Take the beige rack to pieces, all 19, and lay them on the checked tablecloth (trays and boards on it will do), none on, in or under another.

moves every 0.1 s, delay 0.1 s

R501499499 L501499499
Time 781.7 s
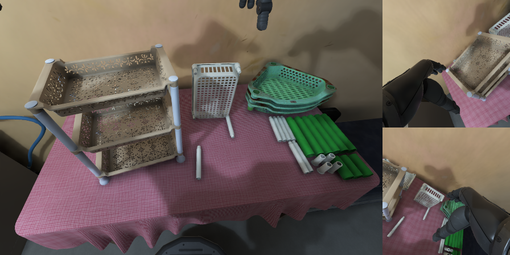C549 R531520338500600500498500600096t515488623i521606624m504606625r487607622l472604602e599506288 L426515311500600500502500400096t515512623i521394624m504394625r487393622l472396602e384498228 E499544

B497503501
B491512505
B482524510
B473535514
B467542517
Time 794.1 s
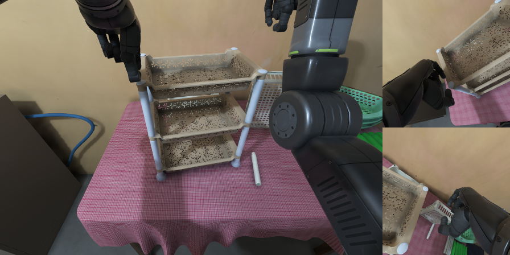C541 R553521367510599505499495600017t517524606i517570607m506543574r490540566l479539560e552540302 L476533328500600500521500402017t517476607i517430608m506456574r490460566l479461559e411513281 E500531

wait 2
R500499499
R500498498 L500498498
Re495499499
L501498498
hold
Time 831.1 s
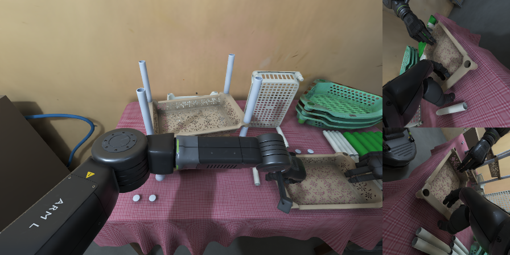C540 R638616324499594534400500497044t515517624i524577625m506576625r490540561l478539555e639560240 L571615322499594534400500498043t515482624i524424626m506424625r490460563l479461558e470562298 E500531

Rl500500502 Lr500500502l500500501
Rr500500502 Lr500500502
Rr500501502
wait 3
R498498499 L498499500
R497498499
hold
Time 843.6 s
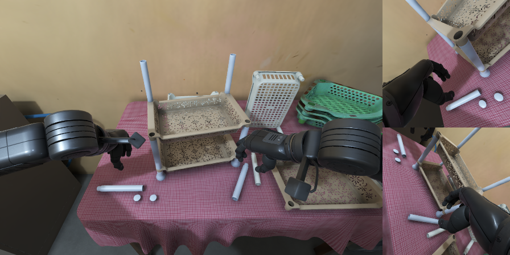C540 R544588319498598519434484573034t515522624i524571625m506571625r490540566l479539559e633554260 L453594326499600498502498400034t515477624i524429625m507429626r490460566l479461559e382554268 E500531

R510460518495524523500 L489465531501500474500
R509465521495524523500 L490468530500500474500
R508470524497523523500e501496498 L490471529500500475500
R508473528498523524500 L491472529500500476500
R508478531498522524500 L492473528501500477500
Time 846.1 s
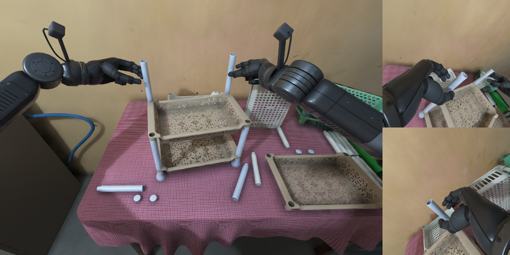C541 R538553381428537558563500578034t515522624i524571625m506571625r490540566l479539559e612563284 L463554369592538500500500400034t515477624i524429625m507429626r490460566l479461559e389561276 E500531

R496499502
L502498498
hold
Rt500502500i500498500m500498500 Lt500497500i500502500m500504500
Rt500504500i500496500m500496500 Lt500495500i500504500m500506500
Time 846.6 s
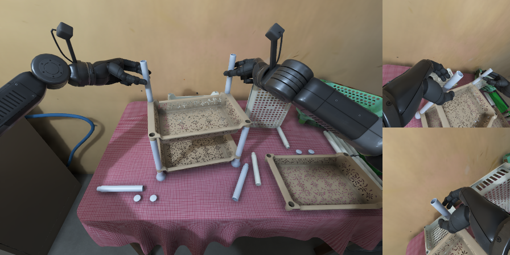C541 R536554383428537559563500578034t515522624i524571625m506571625r490540566l479539559e610563286 L467554369592538500500500400034t515477624i524429625m507429626r490460566l479461559e390561276 E500531

Rm500496500 Li500504500m500506500
Rt500503500i500496500m500496500 Lt500495500i500504500m500506500
Rt500503500i500496500m500496500 L500499499t500496500i500504500m500506500
Rt500503500i500496500m500496500 Lt500496500i500504500m500506500
Rt500503500i500496500m500496500 Lt499496500i500504500m500506499
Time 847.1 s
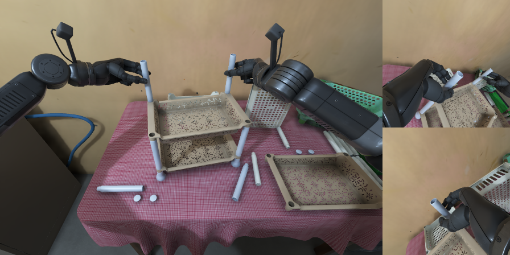C541 R536554383428537559563500578024t515527624i524565625m506566625r490540566l479539559e610563286 L467554369592538500500500400020t516471624i524435625m507438626r490460566l479461559e390561276 E500531

Rt500503500i500496500m500495500 Lt499501500i500504500m500501499
Rt500503500i500496500m500495500 Li500505500
Rt500501500i500496500m501500500 Li500505500
Rt500499500i500496500m500501500 Li500503500
Rt500502500i499500500m500498500 Lt501491498i499501499m499503499r500500499
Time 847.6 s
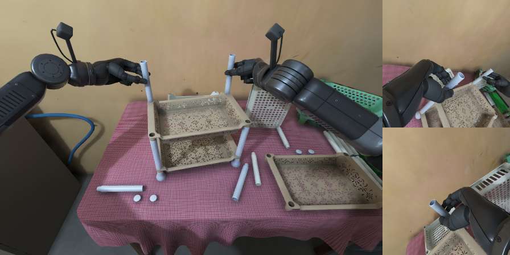C541 R536554383428537559563500578016t515529624i524560625m506561626r490540566l479539559e610563286 L466554369592538500500500400017t515472625i524441626m507440625r490460566l479461559e390561276 E500531

Rt501508498i499498499m500495498r500500499l500500499 Lt501485496i499503498m499505498r500500497l500500498
Rt501514496i499496498m500493497r500500497l500500497 Lt501483495i499506497m499507497
R500498499t501515496i499494498m499493497 L501498499r500500497l501500497
R500495499i499494498r500500497l501500497 L501495499t501486496r500500497
R500491498m499493497r500500497 L500491499l501499498
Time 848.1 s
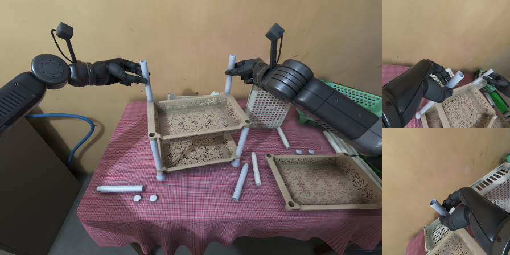C541 R536554383428538559563500577014t515531624i523559625m507560625r490540564l479539557e610563286 L467554369592538500500500400014t515469624i524440625m506441625r490460563l479461557e390561276 E500531

R500485498r500500497l500501498 L500485499i498507498r500500497l500500498
R500481499r500500497l500500498 L500481498
R501486499 L501486498r500500497l500500498
Rr500501497l500501498
R500499499 L501499499r499499498l500499498
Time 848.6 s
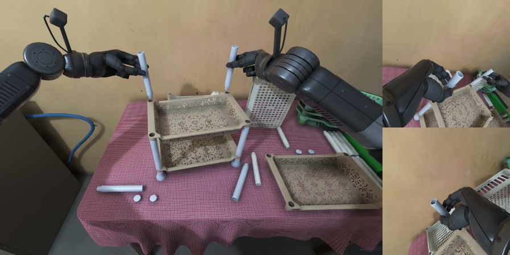C540 R536547383428537559563500578013t515531624i523559625m506560625r491540559l479540554e609560287 L466548369593538500501500400014t515469624i523440625m506441625r491460559l479460554e391558277 E500531

hold
Rr499501499l500501499 L500498499
Lr500499499l500499499
R502496498499500499500 L500496498
R504492497498500498500r500501499l500500499e501490500 L500492497500500502500
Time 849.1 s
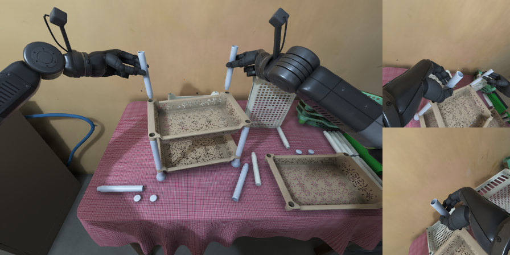C541 R536547383428538559563500578013t515531624i523559625m506560625r490542557l478542552e609560287 L466548369592538500500500400014t515469624i523440625m506441625r490459557l478459552e391558277 E500531

R512489494496500495500e506484497 L498491493500500508500t500486496r500498499
R524489488492499490500 L495492486500500516500
R536498481488498486500 L490501479500499522500
R544510475486497483500 L486513475500499525500
R548523474485497482500 L484526473500500526500
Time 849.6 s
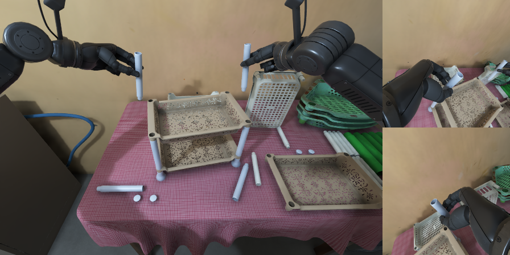C541 R548546377435557551562500578013t515531624i523559625m506560625r490542556l478542551e614552283 L463547363580560501501500400013t514469624i523440625m506441625r490457556l478459551e389551275 E500531

R549529476485497481500e521493478 L483532473500500526500e488490485
R548534479484497480500 L484535473499500525500e490492487
R546536482485496480500 L486535474499500525500e492495489
R546537486485496480500 L488537475500501525500e494499492
R546540490485497479500 L490538475500501525500e496500495
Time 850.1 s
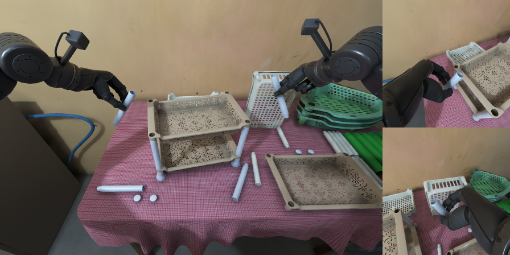C540 R574565366459587528557501582013t515531624i523559625m506560625r490542556l478542551e624550272 L453567349544590500502499400013t514469624i523440625m506441625r490457556l478459551e382547268 E500531

R545541495485497479500 L493539475499500525500e499500499
R545543500485496478500 L495541475500500526500e503500504
R542543506486496478500 L499541477500500525500
R541546510486496477500 L502544478499500524500
R537546515488497478500 L506544480500500523500
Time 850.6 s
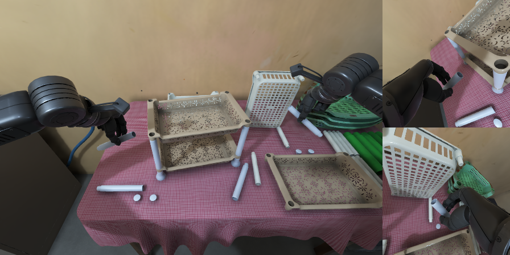C540 R597586364492600503552502585013t515531624i523559625m506560625r490542556l478542551e625551272 L449587338504600500502500400013t514469624i523440625m506441625r490457556l478459551e382547268 E500531

R533547518489497478500 L508546482500500523500
R527547517490497480500e475512524 L509546485500500521500e526512528
R519543515492498484500e476512522 L508542490500500516500e526513523
R511536510495499488500 L506536493500500511500e520514518
R503527505498499493500 L502528496500500506500e513513510
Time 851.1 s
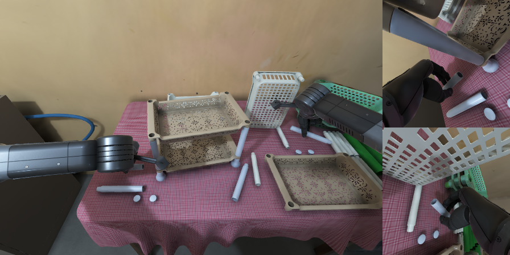C540 R616613373530593481548502588013t515531624i523559625m506560625r490542556l478542551e613557283 L451613329464593499502500400013t514469624i523440625m506441625r490457556l478459551e393553280 E500531

R499517501t500513496 L500517498500500503500
R499509499 L500509498
R499505499t500506499i500497499m500496499 L500505499t500493499i500504499m500503499
R499502500t501500500i500500501m500499500 L499503500t501500500i500501500m500501500
R499501500t500499500i500501500m500501500 Lt500501500i500499500m500499500
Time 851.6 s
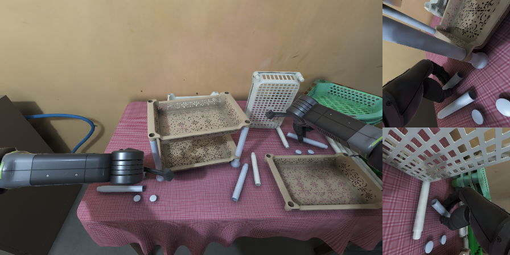C540 R617621374534592481548501588014t514530624i524559625m506561626r490542556l478542551e610562285 L452621329460592499502500400014t514470625i523440625m506441625r490457556l478459551e397558283 E500531

Rt500499500i500502500m500502500 L499500499t500501500i500498500m500498500
Rt500499500i500503500m500503500 Lt500501500i500497500m500497500
Rt500498500i500504500m500503500 Lt500502499i500496500m500497500
Rt500494499i500511500m500507499r500500503l500499503 Lt500505499i500491500m500493500r500502504l500501502
Rt500495500i500512501m500506500r500499504 Li500489500m500493500r500501503l501502505
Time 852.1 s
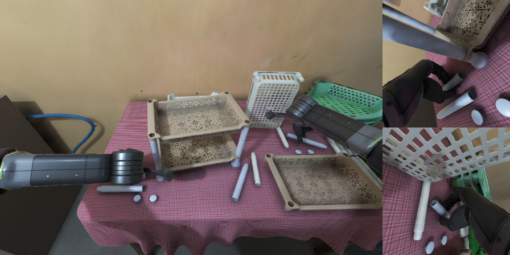C540 R617621374534592481548500588020t515527624i523561625m506564626r490542556l478542551e610562286 L452621329460592499502500400020t514473624i523438625m506437625r490457556l478459551e397558283 E500531

Rt500498500i501511501r500497504l501498506 Lt500502500i501490500r500502507l500501504
Ri501508500r500499505 Li501493501r500500504
R500496499i501506500r500499505l500500503 L500497499r500500503l500500502
R499492500r500500504l500500502 L501492499r500500502
R497482500500499502500i500499501l500500502 L502481500500502499500t501505500i500496500m500495500l500500502
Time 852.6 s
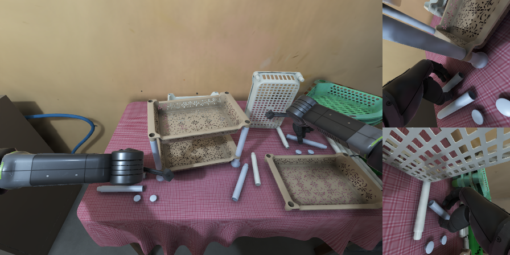C540 R617621374534592481548500588033t515524624i524574625m506569626r490540564l478540557e610562286 L452621329460592499502500400032t514476624i524426625m506431625r490459563l478460557e397558283 E500531

R496470498501497507500i500496500 L503466501501506497500i500499500r500500502
R497462494501494514500i500495500r500500501 L502453502502513493500r500500502l500500502
R497462489502491523500 L500446504503520489500r500501501l501500501e470476471
R495467485503489529500 L497445508504525487500i500501500r500501501
R493475482503488531500 L497449510504527486500l501501501
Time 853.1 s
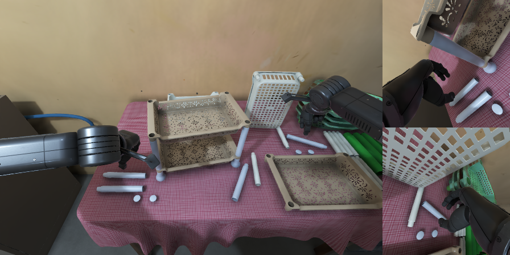C540 R614605371511598485537510592030t515524624i524570625m506569626r490540566l478539559e617557280 L453600331472596510480504402040t515481624i524425626m506426625r490459566l478460559e389550276 E500531

R489483483502487531500 L498455511504527486500
R485488484502488529500 L499461511504525487500
R483491485502489528500 L500466511504524487500
R482494486502490525500e507507489 L502471509503521488500
R481495487502491523500 L503474509503520489500
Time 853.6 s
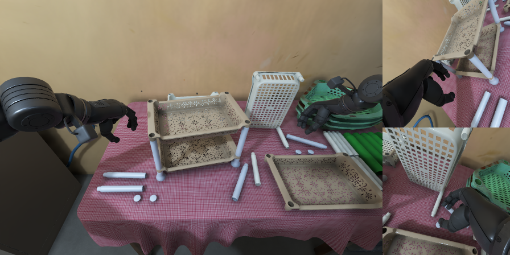C540 R605598363463592486508518598030t515524624i524569625m506569626r490540566l478539559e627559269 L454579337503597523441520422040t515481624i524425626m506426625r490460566l479461560e377546260 E500531

R481495488502492522500 L504477508503519490500
R480496488502492521500 L504480508503518490500
R480496488501492521500 L506481508503518490500
R477496487501491522500 L508484509503519490500
R475496485502490523500 L511487510503520490500
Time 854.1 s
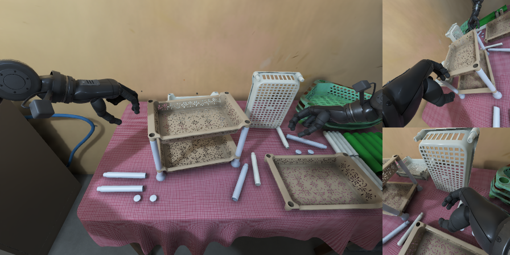C540 R594595357433572480486514598030t515524624i524569625m506569626r490540566l478539559e628564265 L458567342529593522423536447040t515481624i524425626m506426625r490460566l479461560e377548261 E500531

R473494484502490524500 L515494511504521489500e516514524
R473492483502490524500 L521505511504521489500e520518527
R476492484501492520500 L521513510503518491500
R484494489501495514500 L517515507502512494500
R492495493501497508500 L510510502502507496500
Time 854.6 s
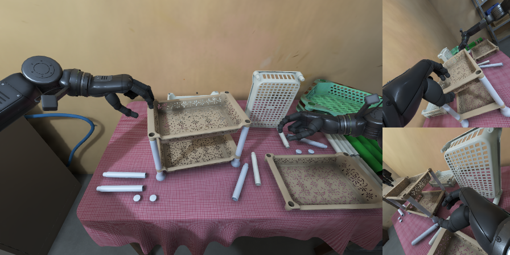C541 R580590348414542469467502594030t515524624i524569625m506569626r490540566l478539559e627573263 L468568348551585513418552478040t515481624i524425626m506426625r490460566l479461560e386556272 E500531

R496497496 L504505499
hold
R499499499 L499499499
hold
L501501500
L504505500
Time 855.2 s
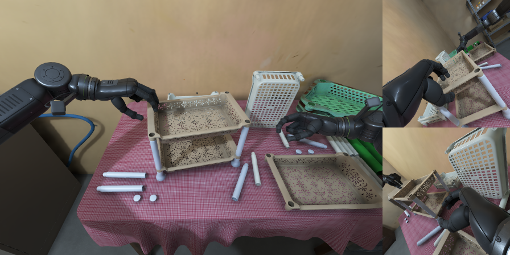C540 R578590347413538468465500594030t515524624i524569625m506569626r490540566l478539559e627575262 L470570348553584512418555482040t515481624i524425626m506426625r490460566l479461560e388560275 E500531

L507510501
L510515501
L510516501
L507512500
L504506500
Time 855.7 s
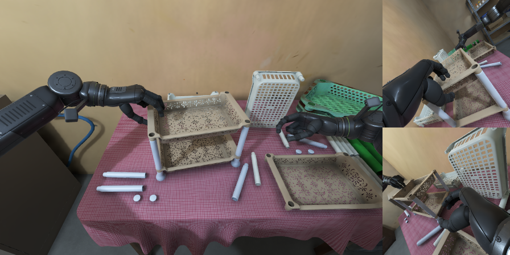C541 R578590347413538468465500594030t515524624i524569625m506569626r490540566l478539559e627575262 L474577349553584512418555482040t515481624i524425626m506426625r490460566l479461560e390563276 E500531

hold
hold
Lt500498500i500503500m500502500
Lt500496500i500505500m500505500
Li500505500
Lt500497500i500505500m500505500
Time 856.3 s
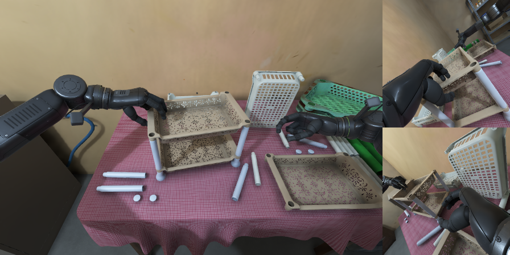C541 R578590347413538468465500594030t515524624i524569625m506569626r490540566l478539559e627575262 L475578350553584512418555482036t515479624i524428626m506428625r490460566l479461560e391564277 E500531

Lt500497500i500505500m500504500
Lt500497500i500506500m500504500
Lt500497500i500506500m500504500
Lt499497500i500506500m500504500
Lt499497500i500506500m500504500
